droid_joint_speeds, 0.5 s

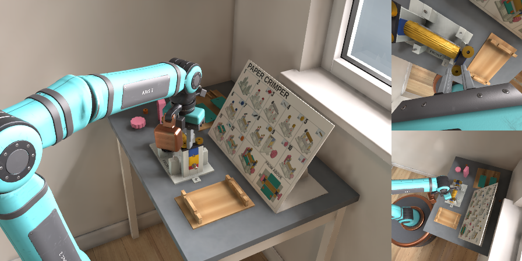R joints -15 -13 121 0 72 171, 494 114 141, 1 0 -100, 41 -91 0, 21. Camera -136 -617 903, 54 59 -60, 73 -68 0

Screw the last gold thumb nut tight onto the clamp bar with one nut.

[-0.01, 0.00, 0.00, -0.01, -0.01, -0.58, 0.67]
